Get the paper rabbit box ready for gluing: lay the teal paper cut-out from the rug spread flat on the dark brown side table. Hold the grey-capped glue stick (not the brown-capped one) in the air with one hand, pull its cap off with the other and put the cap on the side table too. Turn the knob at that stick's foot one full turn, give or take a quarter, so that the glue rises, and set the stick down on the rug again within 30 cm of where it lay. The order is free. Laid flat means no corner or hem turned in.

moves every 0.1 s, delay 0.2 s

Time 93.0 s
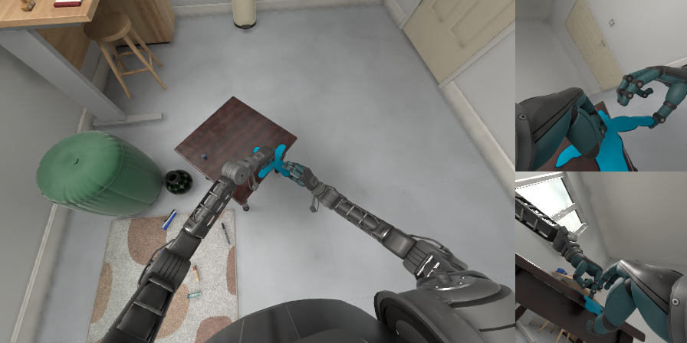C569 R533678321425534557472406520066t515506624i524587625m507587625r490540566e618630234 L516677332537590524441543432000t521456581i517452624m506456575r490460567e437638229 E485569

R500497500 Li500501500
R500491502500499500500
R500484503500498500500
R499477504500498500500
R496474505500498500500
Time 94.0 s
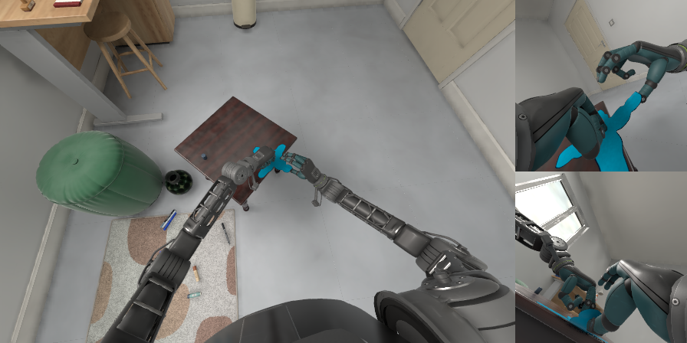C569 R530663324423534554472406520066t515506624i524587625m507587625r490540566e623625236 L516677332537590524441543432000t521456581i517452624m506456575r490460567e437638229 E485569

R493491505 Li499499501
Li499500500
R501501499 Li500502499
R506506496
R510512493
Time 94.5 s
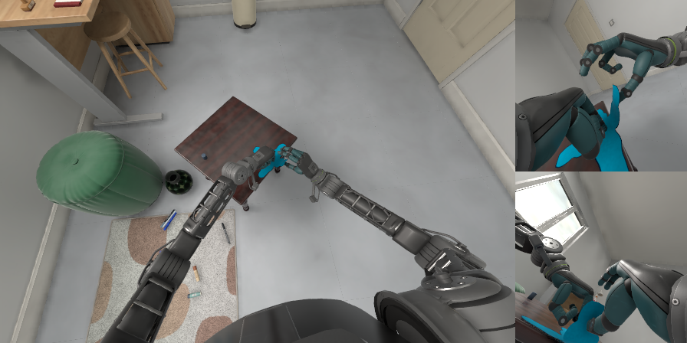C569 R526657327423534555472406520066t515506624i524587625m507587625r490540566e623625237 L516677332537590524441543432000t521456581i517451625m506456575r490460567e437638229 E485569

R512518490 Li499499500
R512523490 Li499498501
R510525492
R508526494
R506527496 Li500503499
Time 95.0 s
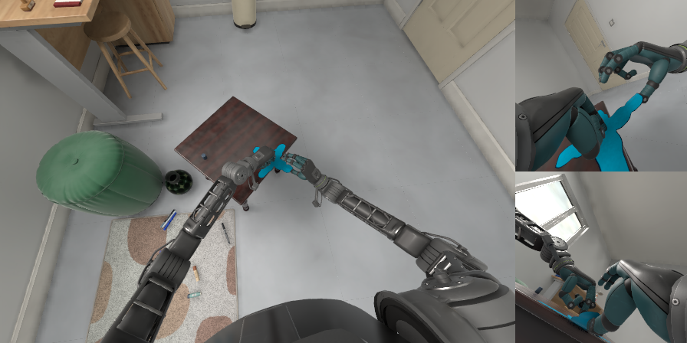C569 R532666323423534554472406520066t515506624i524587625m507587625r490540566e623625235 L516677332537590524441543432000t521456581i517451625m506456575r490460567e437638229 E485569

R505526497 Li500504498
R503521498 Li501504498
R502514498 Li501504499
R501507498 Li499500500
Li500501500
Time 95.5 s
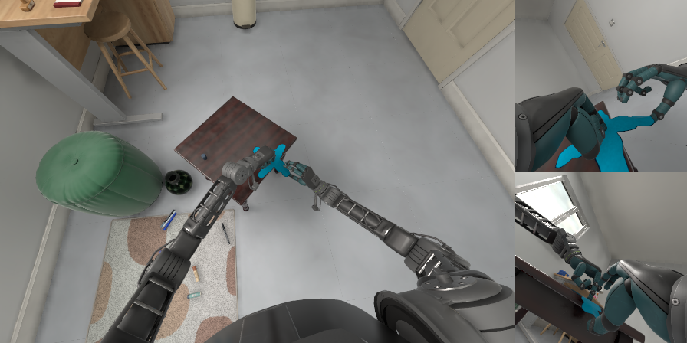C569 R534678321423534554472406519066t515506624i524587625m507587625r490540566e618629236 L516677332537590524441543432000t521456581i517451625m506456575r490460567e437638229 E485569

Li501505498
R500500500
R503500498 L497504501
R508501493 L491504503i500503499
R515502487 L483504507
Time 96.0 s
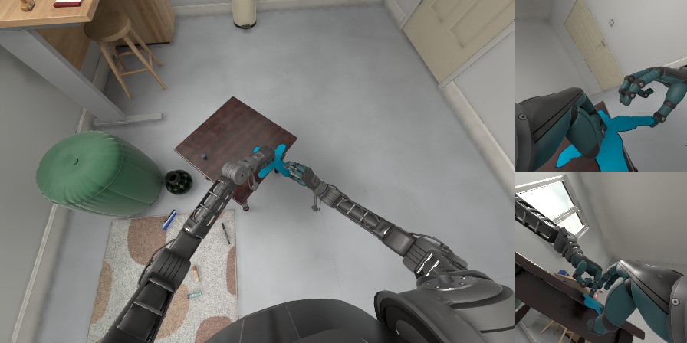C569 R534679321423534554472406519066t515506624i524587625m507587625r490540566e618630236 L516677332537590524441543432000t521456581i517451625m506456575r490460567e437638229 E485569

R519501483499500499500 L477503512
R519495485496500495500 L473503516i500504498
R515484492491500488500 L473503517i501505498
R511474498488500483500e541452501 L474503517
R508469500486500480500 L474504516
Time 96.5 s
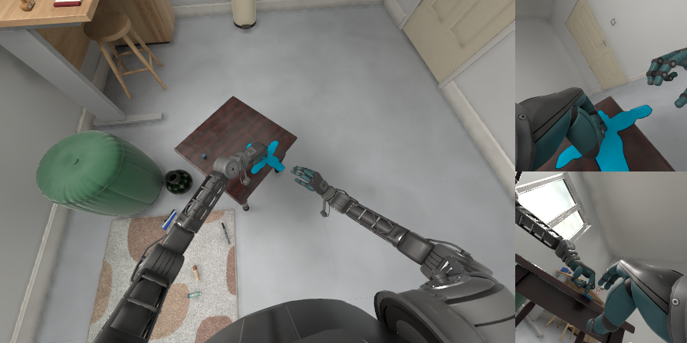C569 R543678315426541553467409524066t515506624i524587625m507587625r490540566e625625232 L507677338537590524441543432000t521456581i517452624m506456575r490460567e433635232 E485569

R506468500485500479500 L473504516i500504498
R504468500485499479500 L472504516i500505498
R502471499485499480500 L473504515
R502473500486499482500 L478504512i501505498
R502478499489500485500 L484504508i501505497
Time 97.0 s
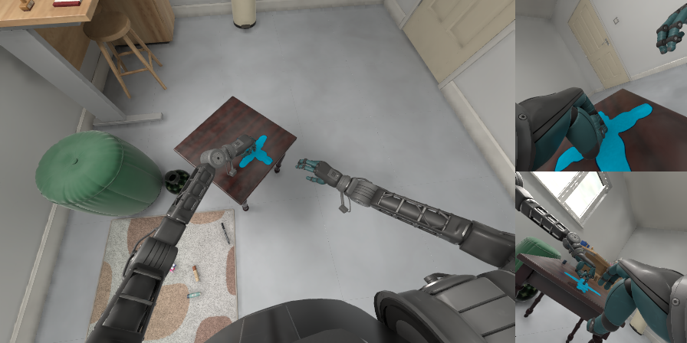C569 R549663315448577538437436544066t515506624i524587625m507587625r490540566e643596235 L494677346537590524441543432000t521456581i518456623m506456575r490460567e429631237 E485569

R502485499492500489500 L491504504i501505498
R501491499495500494500 Li501504498
hold
R499499500500500499500
hold
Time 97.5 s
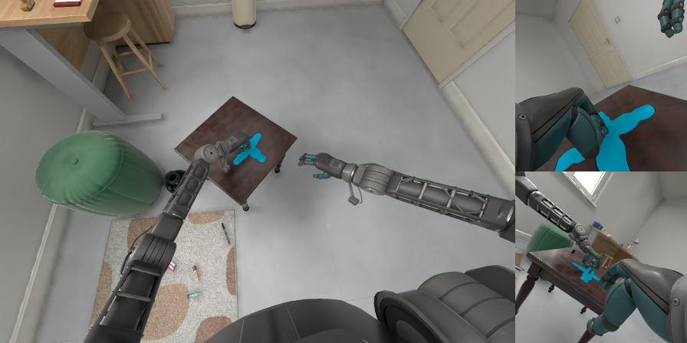C569 R551655314465590524426457553066t515506624i524587625m507587625r490540566e647577243 L489677349537590524441543432000t521456581i519459622m506456575r490460567e428629239 E485569

Li500504498
L499502498
L498495498
L498486497
L499474496i499498502
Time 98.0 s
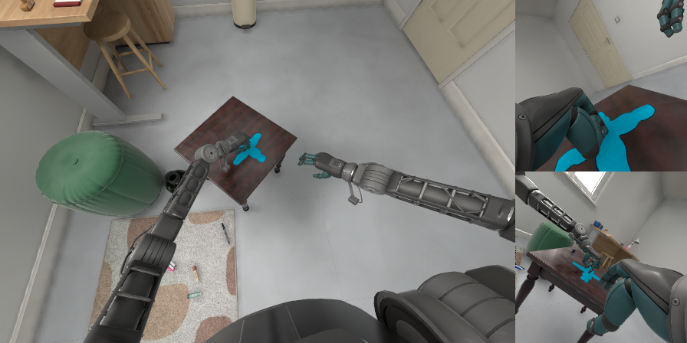C569 R551655315466591524426458553066t515506624i524587625m507587625r490540566e647577243 L489677349537590524440542432000t521456581i519460621m506456575r490460567e428629239 E485569

L499469492i498492504
L495469483i498492504
L492471472i499495502
L490473464i500498501
L489473462
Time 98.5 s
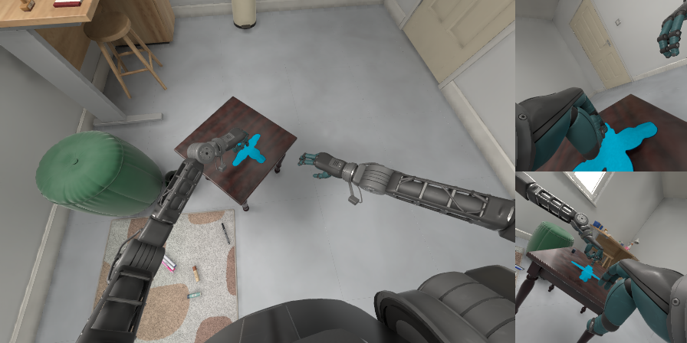C569 R551655315466591525426458553066t515506624i524587625m507587625r490540566e647577243 L487663344536590524441542432000t521456581i517454624m506456575r490460567e421629236 E485569

L489474463
L491477468
L493483476
L496490485
L499495494
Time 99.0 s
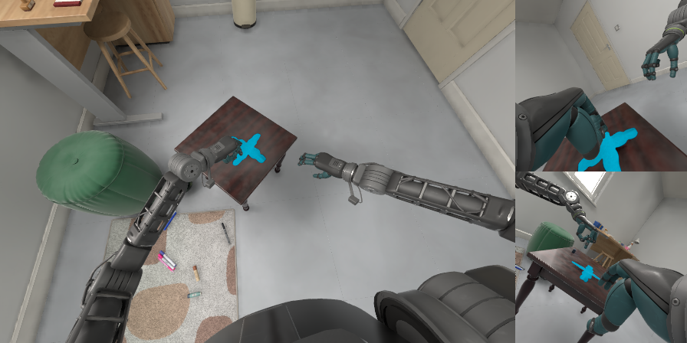C569 R551655314466591524426458553066t515506624i524587625m507587625r490540566e647577243 L482650326536590525441543432000t521456581i518453624m506456575r490460567e408630222 E485569

hold
L500500501
hold
hold
hold
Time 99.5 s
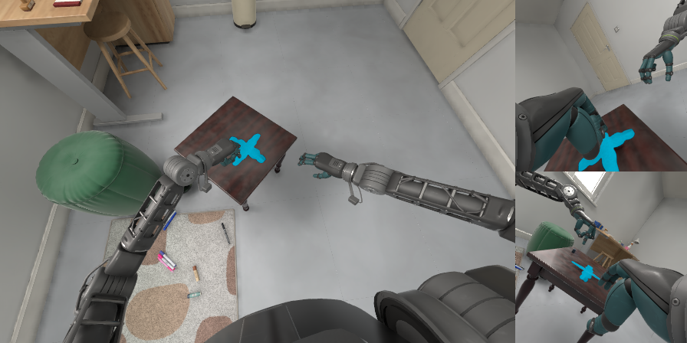C569 R551655315466591524426458553066t515506624i524587625m507587625r490540566e647577243 L481648323537590524441543432000t521456581i518453624m506456575r490460567e405630219 E485569

Lt500499505i499493502m500500502
Lt499505524i498477504m499498517r500501509
Lt496527541i498458503m498478540r499495532
Lt495551535i502450498m498456544r498463552
Lt496546517i504463496m499448530r495437542
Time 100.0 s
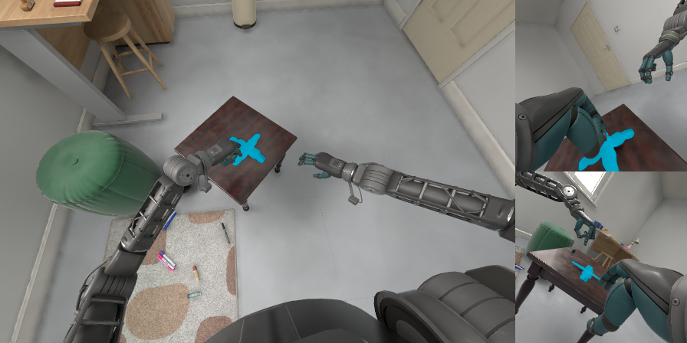C569 R551655314466591524426458553066t515506624i524587625m507587625r490540566e647577243 L481648323537590524441543432000t520458597i516440628m505456587r490462573e405630219 E485569

Lt498529501i502482496m500464510r497449519
Lt499512498i503492498m500483501r501469501
Lm500490499r502487498
hold
hold
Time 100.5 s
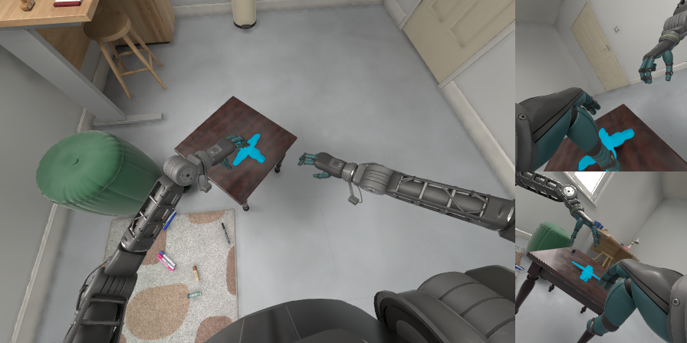C569 R551655314466591524426458553066t515506624i524587625m507587625r490540566e647577243 L481648323537590524441543432096t515511623i520395624m504399626r487398623e405630219 E485569

hold
hold
hold
hold
hold
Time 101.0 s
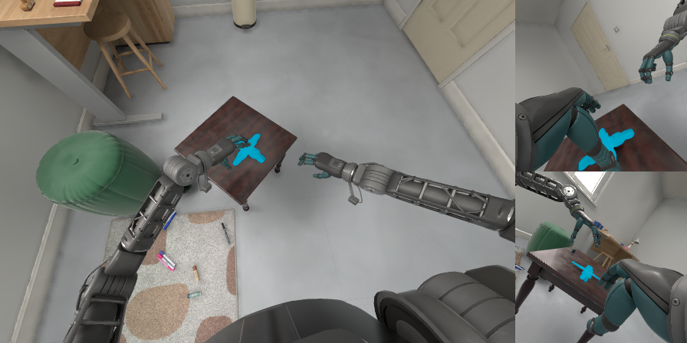C569 R551655314466591524426458553066t515506624i524587625m507587625r490540566e647577243 L481648323537590524441543432096t515512623i521394624m504394625r488394622e405630219 E485569

hold
hold
hold
hold
hold
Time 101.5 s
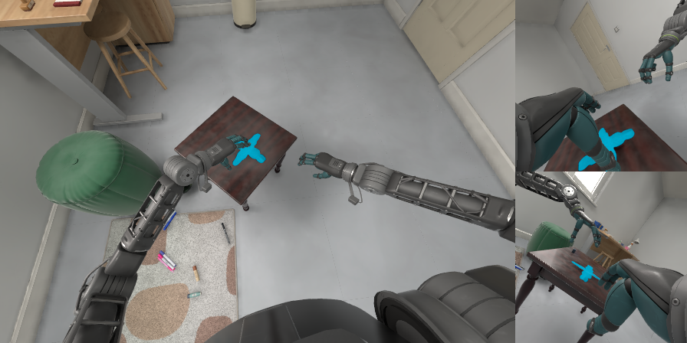C569 R551655314466591524426458553066t515506624i524587625m507587625r490540566e647577243 L481648323537590524441543432096t515512623i521394624m504394625r488394622e405630219 E485569

done
